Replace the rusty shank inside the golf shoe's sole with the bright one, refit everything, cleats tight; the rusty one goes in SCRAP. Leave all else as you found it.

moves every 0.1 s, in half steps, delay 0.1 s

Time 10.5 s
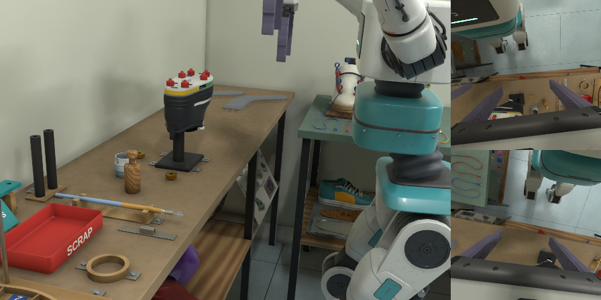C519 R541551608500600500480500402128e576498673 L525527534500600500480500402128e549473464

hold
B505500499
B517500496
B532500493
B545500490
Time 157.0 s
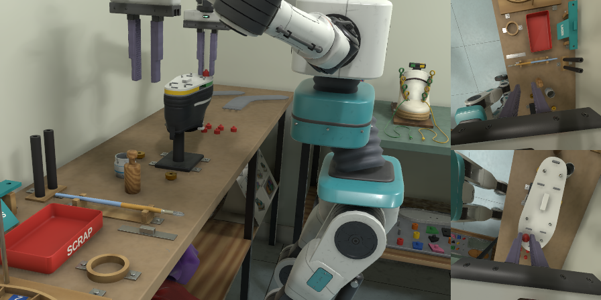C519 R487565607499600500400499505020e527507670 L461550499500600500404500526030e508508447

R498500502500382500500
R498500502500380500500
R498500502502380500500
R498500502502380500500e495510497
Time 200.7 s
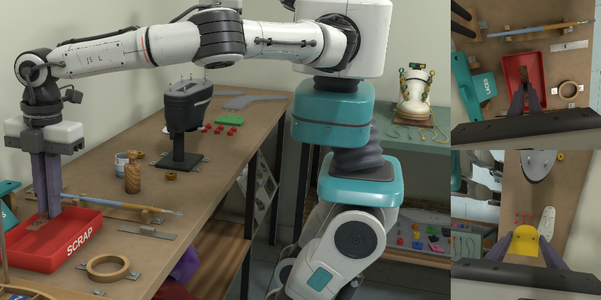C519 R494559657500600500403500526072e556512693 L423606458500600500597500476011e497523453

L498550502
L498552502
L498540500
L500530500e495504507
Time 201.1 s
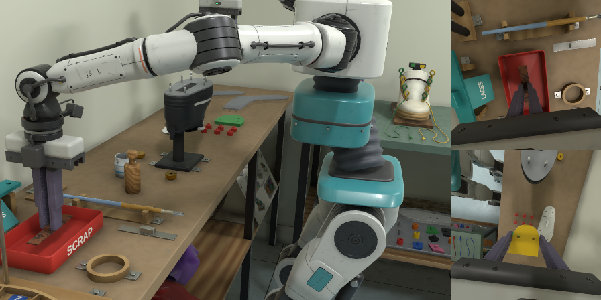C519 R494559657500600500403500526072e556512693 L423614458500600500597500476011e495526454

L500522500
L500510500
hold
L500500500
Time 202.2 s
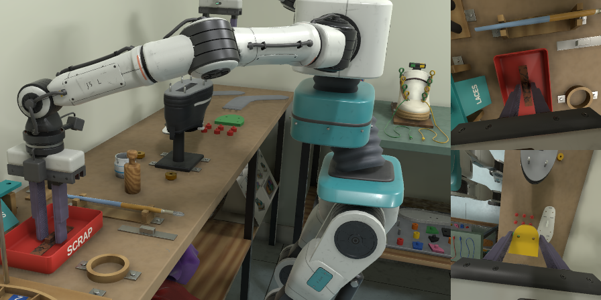C519 R494559657500600500403500526072e556512693 L423619458500600500597500476030e494527456

L500492500
L500452500
L502408500500506500500
L513384503500534500500
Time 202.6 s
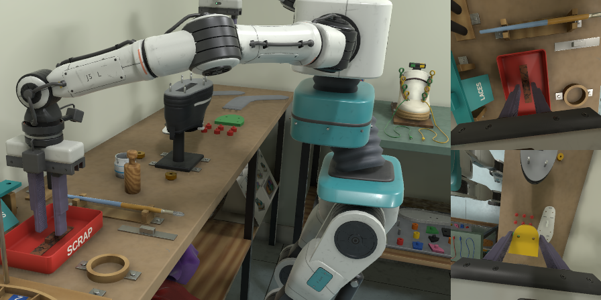C519 R494559657500600500403500526072e556512693 L423612458500600500597500476030e495526455

L529382510500566500500
L558400520500584500500e555472455
L589426529500590498500e572490445
L611460536500586498500e579514443
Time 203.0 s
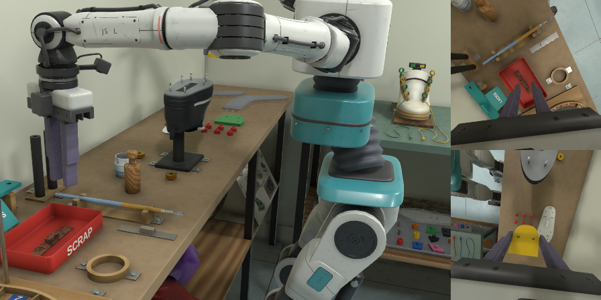C519 R494559657500600500403500526072e556512693 L432589462499600500573501432030e504518447

L619488539500580498500
L620518540499580496500
L611542538499584496500
L585576530501586496500
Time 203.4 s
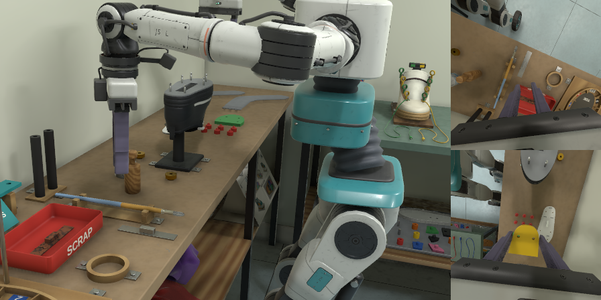C519 R494559657500600500403500526072e556512693 L457588470499600499520500402030e522525435

L554600521502578498500
L527600510502548498500
L511582504
L502560500
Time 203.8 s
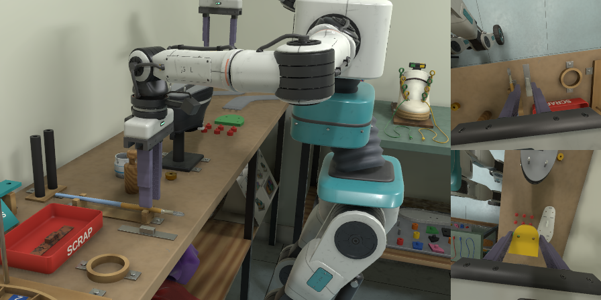C519 R494559657500600500403500526072e556512693 L467607473500600500475500403030e530531432

L500542500500500500500
L500522500
L500506500
hold
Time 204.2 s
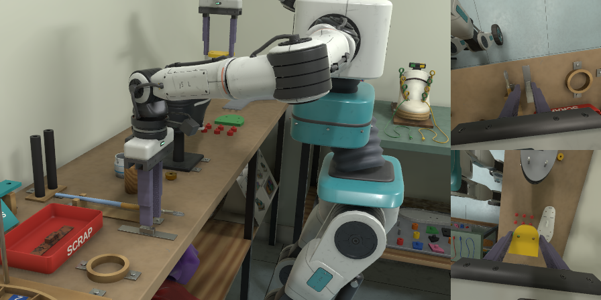C519 R494559657500600500403500526072e556512693 L467615473500600500474500403030e528531433

hold
L493520495
L487536489500502500470
L491528490
hold
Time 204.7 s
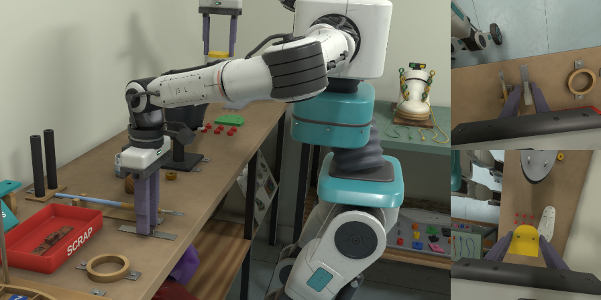C519 R494559657500600500403500526072e556512693 L465620472500600500474500404030e526530433

hold
hold
hold
hold
hold
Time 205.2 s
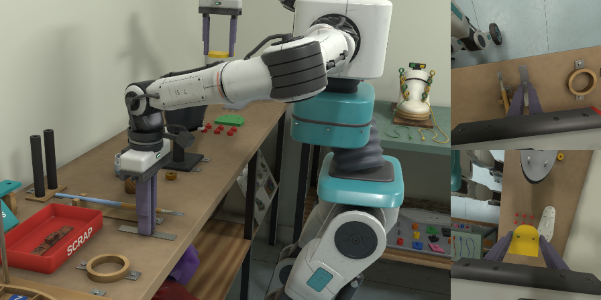C519 R494559657500600500403500526072e556512693 L465620472500600500474500404011e526530433

L500468500
L500432500
L500402502
L500384502500504498500
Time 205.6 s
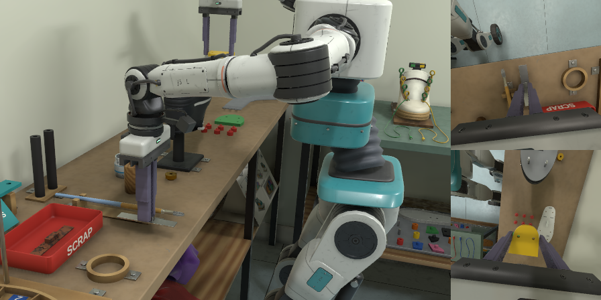C519 R494559657500600500403500526072e556512693 L465610472499600500474500404011e528531433

L502374508500518498500
L502372520500534498500
L503378540500544500500
L506386562500550500500
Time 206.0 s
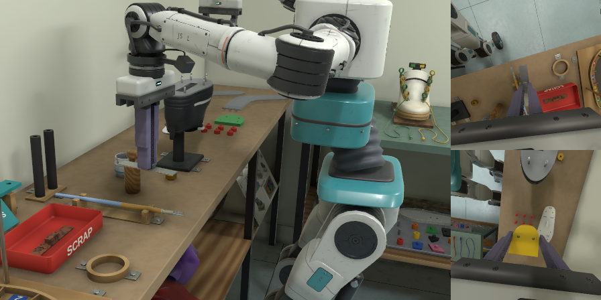C519 R494559657500600500403500526072e556512693 L466583475499600500458500409011e528529433

L509404586500552498500
L509420603500552498500
L510440615500550500500e433436548
L512456624500546500500e434438554
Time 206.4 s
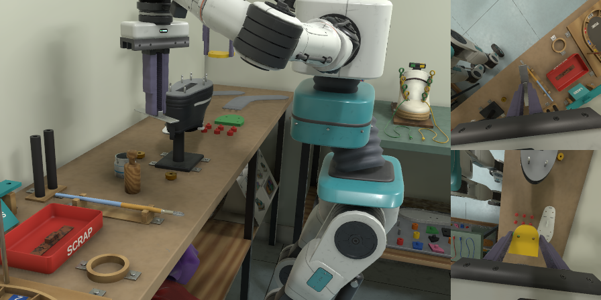C519 R494559657500600500403500526072e556512693 L467563494500600500426499432011e516520439

L513472628502544500500e435442564
L512484633502542500500e433450575
L512492633502540500500e435454584
L512498633502538500500e439462592
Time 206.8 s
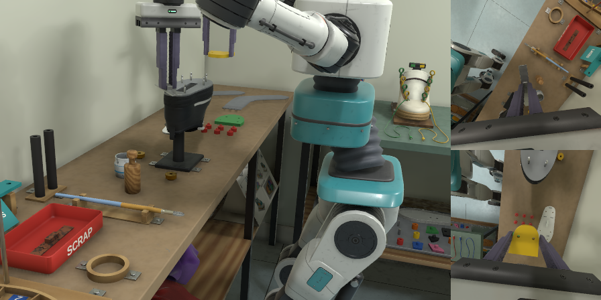C519 R494559657500600500403500526072e556512693 L470558522500600499408499460011e501506453

L512500633502536500500e444468599
L512502633502536500500e450474606
L510504633502538500500e456480613
L510506633504540501500e465488617
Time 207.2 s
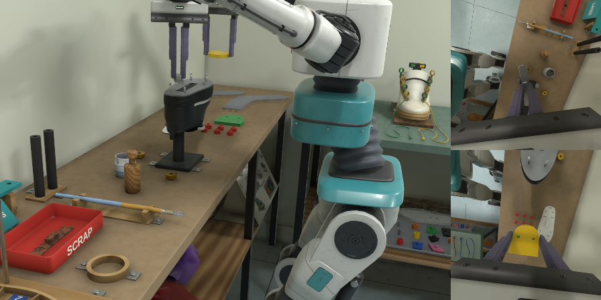C519 R494559657500600500403500526072e556512693 L473557551500600499401500488011e489498476

L510510633504540501500e474496619
L510514627502538502500e481502617
L507520603502532502500e487510597
L502526573502526502500e492516565
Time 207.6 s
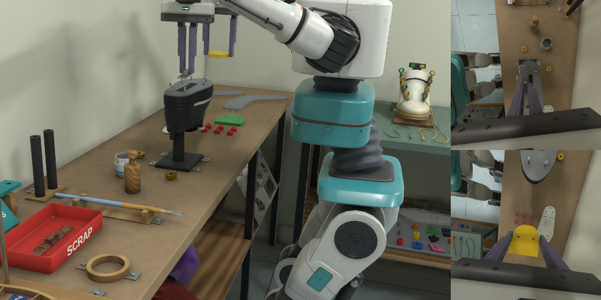C519 R494559657500600500403500526072e556512693 L476560579500600499402500517011e482497502

L498534537502514500500e493518532
L498538511502504500500
L498528500
hold
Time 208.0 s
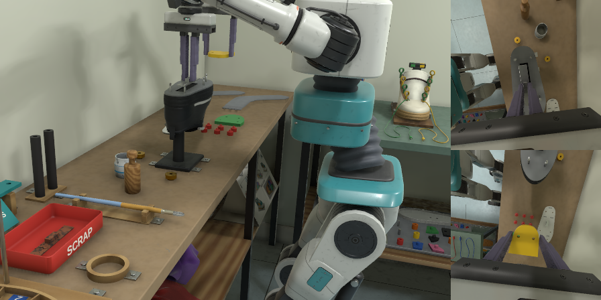C519 R494559657500600500403500526072e556512693 L476567586500600500404500526011e481500511

hold
hold
L498500498
L495500495
L495502495
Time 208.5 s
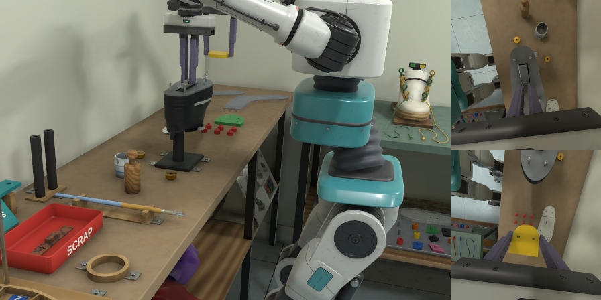C519 R494559657500600500403500526072e556512693 L476568586500600500403500526011e480501511

L497506497
L500510498
L500510500
L500510500
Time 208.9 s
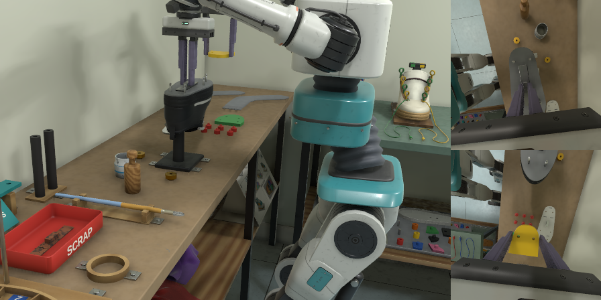C519 R494559657500600500403500526072e556512693 L475569585500600500403500526011e480502510

L500508500
hold
hold
L500500500500500500500
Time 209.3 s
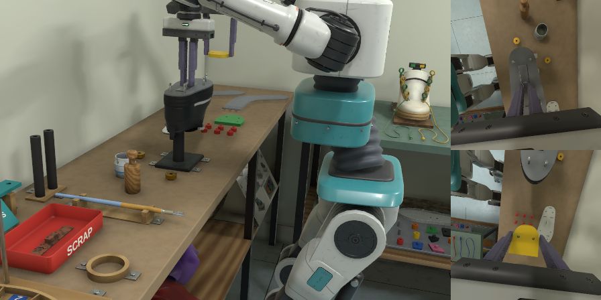C519 R494559657500600500403500526072e556512693 L475570585500600499403500526011e480502511

L500500500502500500500
hold
hold
hold
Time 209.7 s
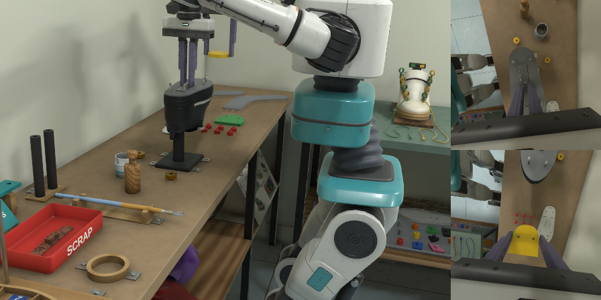C519 R494559657500600500403500526072e556512693 L475570585500600500403500526011e480502510

hold
L500500500
L500498500
L500494500
L500494502
L499498504500502500500
L500504502
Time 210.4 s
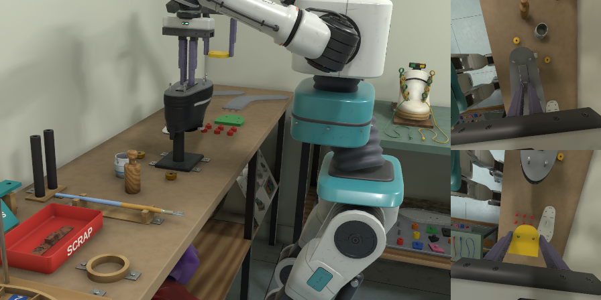C519 R494559657500600500403500526072e556512693 L475569585500600500404500526011e480502510

L500510500
L500510500
hold
hold
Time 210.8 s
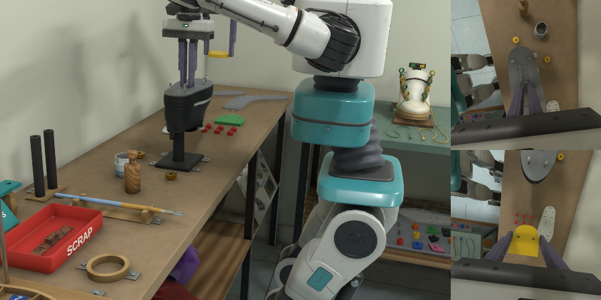C519 R494559657500600500403500526072e556512693 L475570585500600500404500527011e480503510

L500504500500500500519
hold
hold
hold
hold
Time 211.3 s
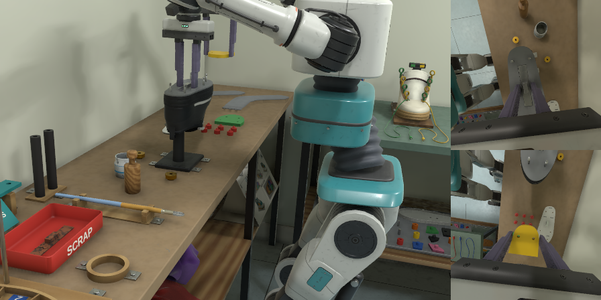C519 R494559657500600500403500526072e556512693 L475571585500600500404500527030e480503510

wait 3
L500472500
L501444496500500500540
L496432472
R499500494 L491440443e511472448
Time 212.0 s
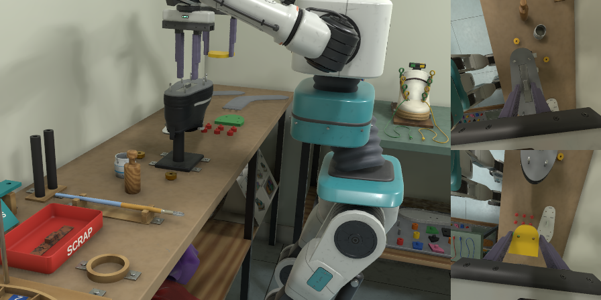C519 R494559657500600500403500526072e556512693 L475563585500600500404500527030e480501510

R490500463 L485454407e512482415
R482500428 L481466381e515496392
R472498396 L481478369e521508385
R466498376 L480486367e527518385
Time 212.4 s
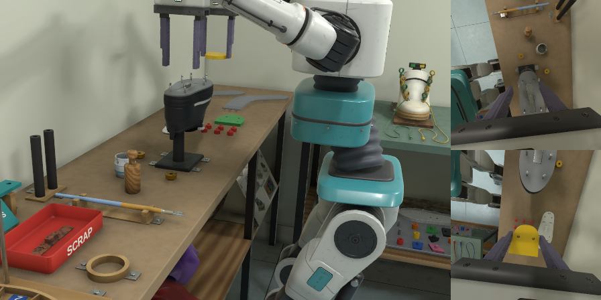C519 R491559646500600500403500526072e551510691 L472553563500600501404499527070e483497493

R465500371 L480492367e534524390
R465500371 L478494366e542526396
R466500370 L480498365e548530403
R466500368 L480498367e552534412
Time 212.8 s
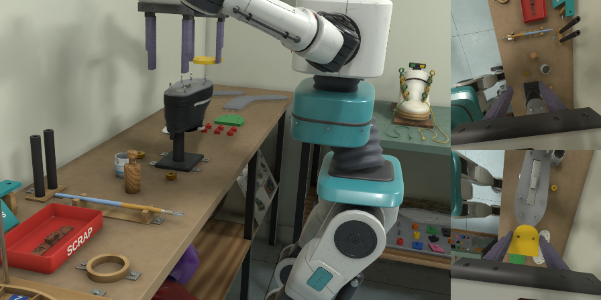C519 R484559618500600501403500526072e533505676 L467552534500600501404499527070e491502468

R464502369 L481500369e554536422
R465502371 L480500375e553532435
R465504371 L483500397
R465506375 L488500427
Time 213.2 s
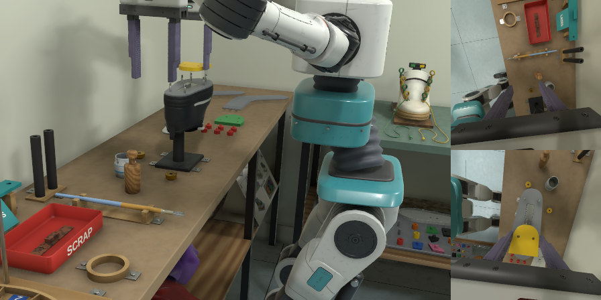C519 R476559589501600500403501526072e518502654 L463551507500600501404500527070e503510450

R470510396 L494500462
R477512425498498502500 L497500488
R487514462 L500500500
R496512491
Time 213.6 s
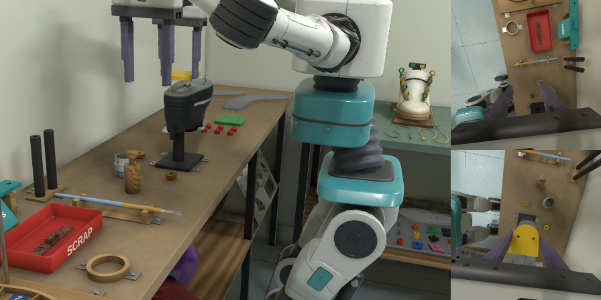C519 R471561569500600500403500525072e511503632 L462552499500600501404500527070e507513446

R498508502
R498502502
hold
hold
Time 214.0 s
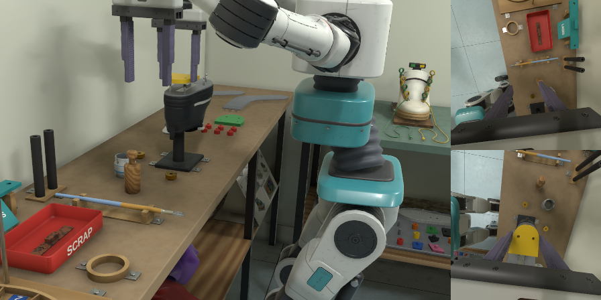C519 R470563568500600500403500525072e511504631 L462552499500600500404500527070e507513446

R500500500502500500500
R500504502504500499500
R500508502506500499500
R500512500
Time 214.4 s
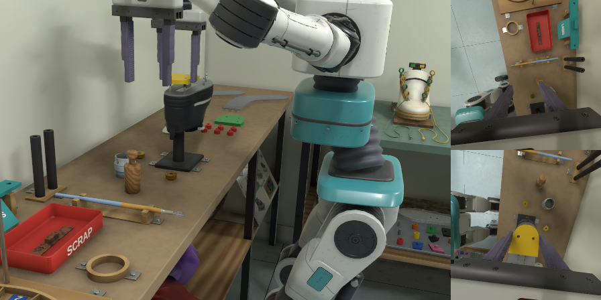C519 R470563568500600502403500525072e511504630 L462552499500600500404500527070e507513446

R500512500502500500500
R500512500
R500512500
R500512500
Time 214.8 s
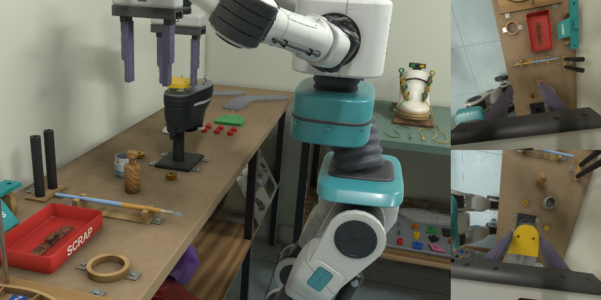C519 R470566568500600503403500525072e510505629 L462552499500600500404500527070e507513446

R500510500
R500510500
R500512500
R500512500
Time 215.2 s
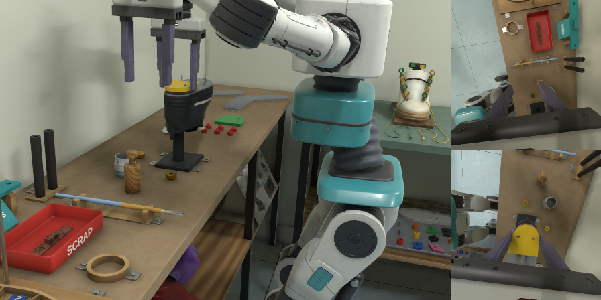C519 R470568568501600503403500525072e510506630 L462552499500600500404500527070e507513446

R500510500
R500510500
hold
R500500500
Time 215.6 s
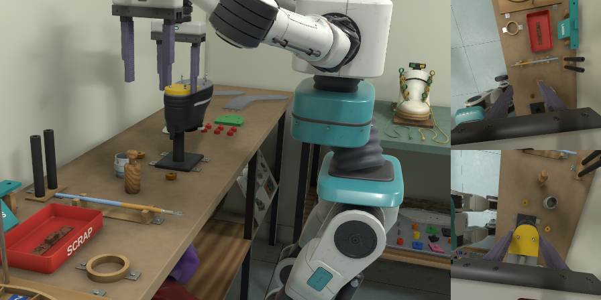C519 R470570568500600503403500525072e510507630 L462552499500600500404500527070e507513446

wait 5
R500500500500500500522
hold
hold
hold
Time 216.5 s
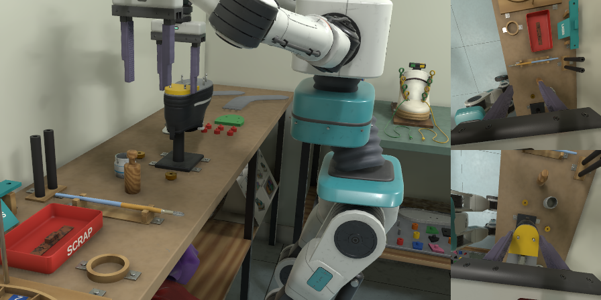C519 R470570568500600503403500525072e510507630 L462552499500600500404500527070e507513446

hold
hold
hold
R500480500
R500452500500500500526
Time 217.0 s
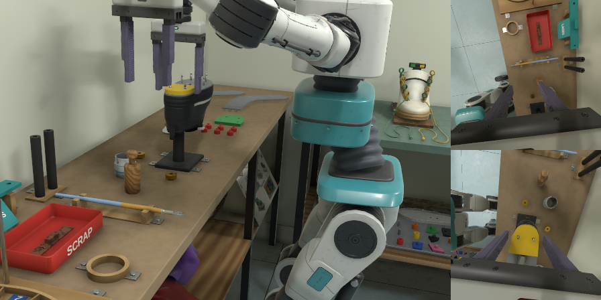C519 R470570568500600503403500525094e510507630 L462552499500600500404500527070e507513446

R506448519
R514468544
R524484579
R532490606
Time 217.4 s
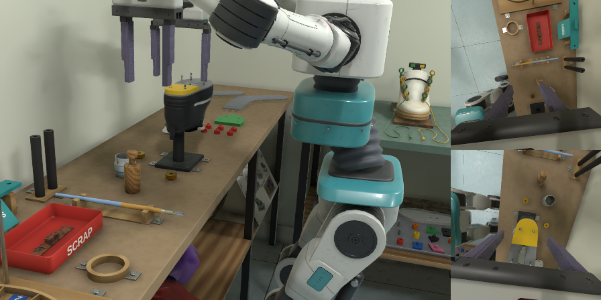C519 R472561573500600503403499525120e512503634 L462552499500600500404500527070e507513446

R537492619
R540496622
R540498624500500498500
R538498625
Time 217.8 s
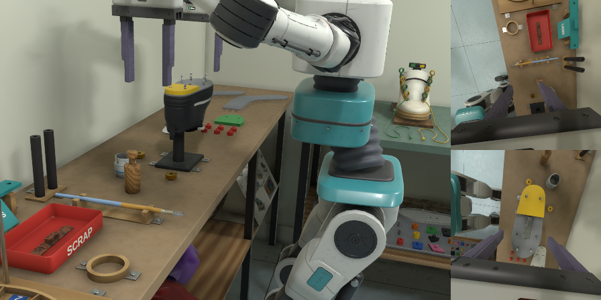C519 R479559597500600503403499525120e520503658 L462552499500600500404500527070e507513446

R538500625e573514594
R538502625e579516587
R538504625500500498500e586518579
R538508625
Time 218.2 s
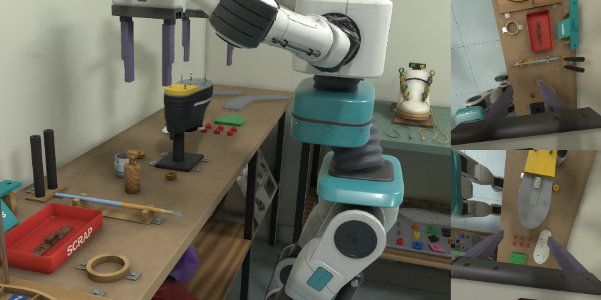C519 R488559624500600502403499525120e536506679 L462552499500600500404500527070e507513446

R538518621
R537530619
R536544615500500500500
R535558609
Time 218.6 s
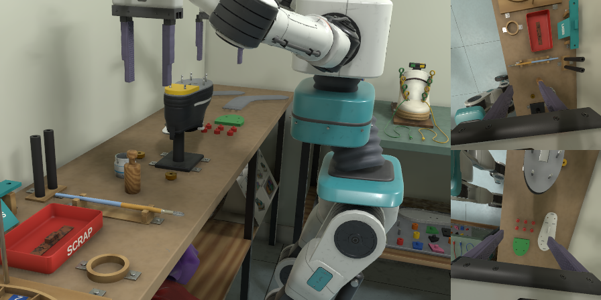C519 R496563651500600501403500525120e555513693 L462552499500600500404500527070e507513446

R530574598
R525588584
R520602569
R517612556500500500500
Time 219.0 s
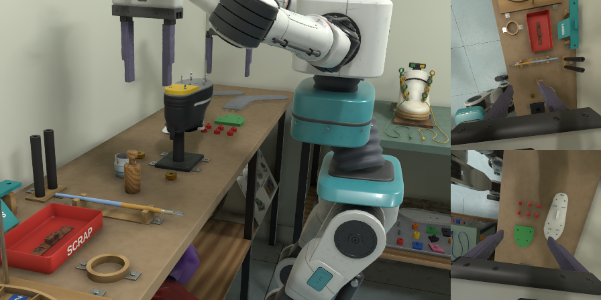C519 R503579673500600500403500525120e572523699 L462552499500600500404500527070e507513446

R513618540e527522502
R508620527
R503602514
R501578506
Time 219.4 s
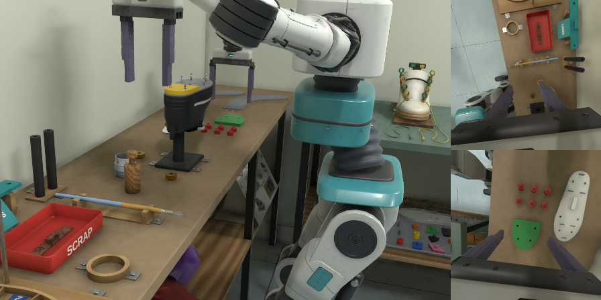C519 R506604682500600500403500525120e578528700 L462552499500600500404500527070e507513446

R500544502
R500516500
hold
hold
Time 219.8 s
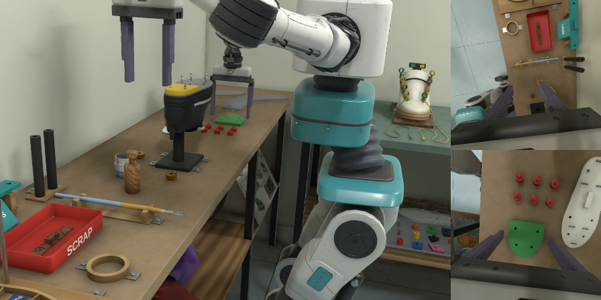C519 R506616683500600500403500525120e577531700 L462552499500600500404500527070e507513446

R500518500
R500536500498500500474
R500528500
R500508500500500500500
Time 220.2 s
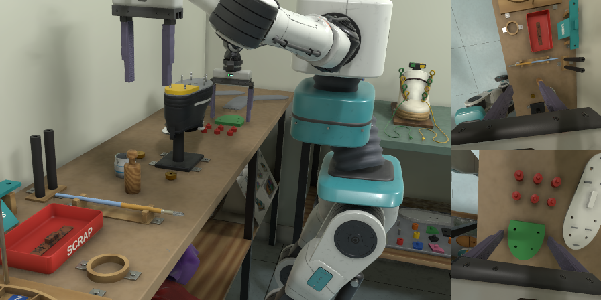C519 R506620683500600500403500525120e576532700 L462552499500600500404500527070e507513446

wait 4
R500500500500500500493
hold
R500500500500500500504
hold
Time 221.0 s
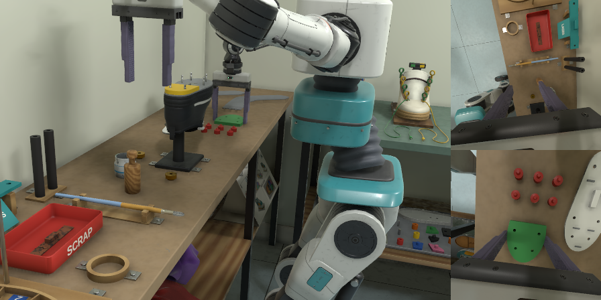C519 R506621683500600500403500525099e576532700 L462552499500600500404500527070e507513446

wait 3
R500476500
R500448500
R500420498
R499402494
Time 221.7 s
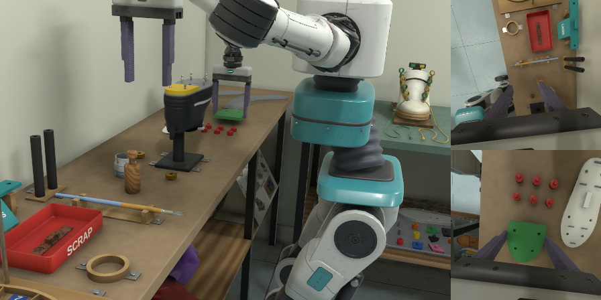C519 R506613683500600500403500525099e577531700 L462552499500600500404500527070e507513446

R497382486
R493372479e487466497
R488372464
R482376449
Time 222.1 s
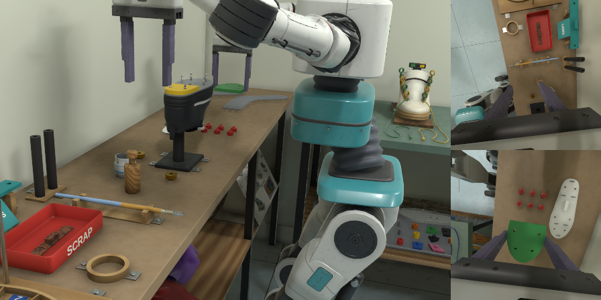C519 R505587679499600500403499525099e578526700 L462552499500600500404500527070e507513446

R478388429
R472404414
R464428397e420450471
R459448382
